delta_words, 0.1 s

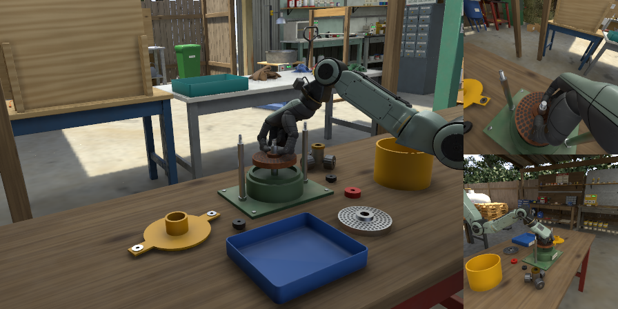R 100 341 998, -25 90 -34, -61 13 78, 19, tips 22 30 130, 23 82 131, 9 54 76, -13 51 67. Camera 459, -1 32 95, 100 4 0

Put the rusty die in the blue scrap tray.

R right 1 up 22 near 1 close 15t502522489i504477488m500500500r500500500
